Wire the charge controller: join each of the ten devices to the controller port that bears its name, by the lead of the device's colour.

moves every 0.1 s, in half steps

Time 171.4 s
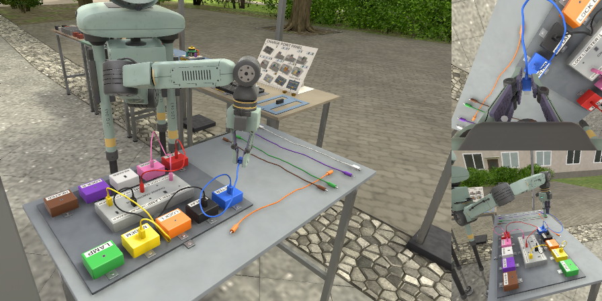C527 R513610458498600495406500534017e427563480

R464484502507576495500e467504497
R457492503506578497500e457512494
R454498503505578496500e452500500
R454500503502578497500e448502502
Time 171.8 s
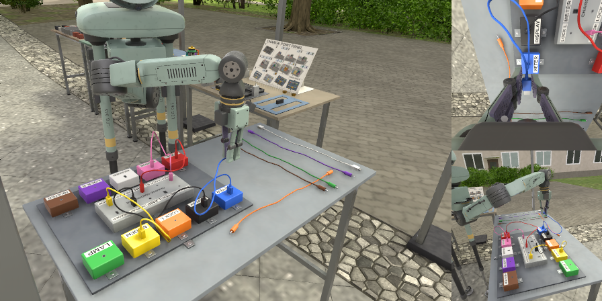C527 R504608458500600500439500580017e418563480

R455500506502578497500e447512499
R456500504503578495500
R455502506502580497500e446506506
R457500507501578498500e453508505
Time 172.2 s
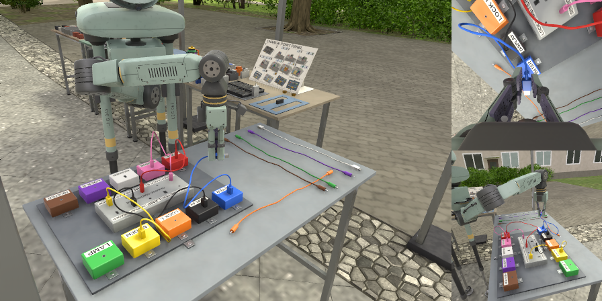C527 R494608459504600500494500600017e406564481

R459500506501578498500e455498511
R459500506501578498500e458506508
R462500506500576500500e462504510
R460500505500578500500e465488517
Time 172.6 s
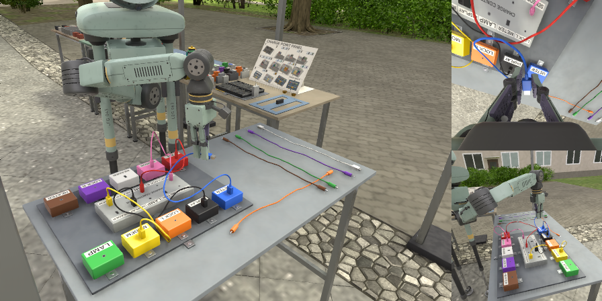C527 R486608461504600497549500587017e397565483

R462500506502580501500e468498511
R462500506502580501500e472504509
R464500502503576502500
R464498502503576502500e477494512
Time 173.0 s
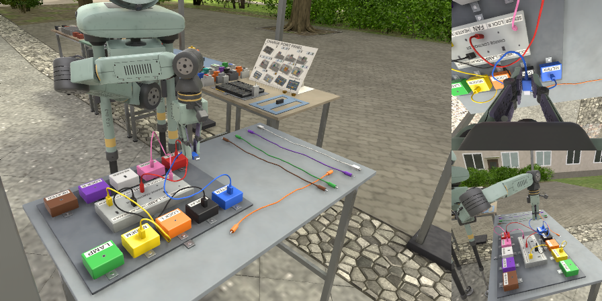C527 R477608462502600497589500545017e390563486

R464498502503578502500e475506507
R465502501506576501500e475498511
R464502498506576501500e474484522
R463500500504580500500e472496516
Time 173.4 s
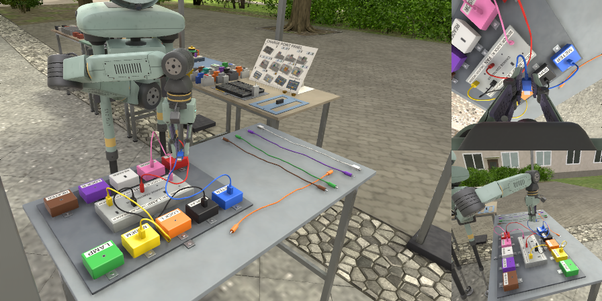C527 R470608462500600500599500489017e385562489

R463502500505578499500e469514510
R463510497509574496500e464512514
R465538496514570492500e456522516
R471564495518560485500e448540514
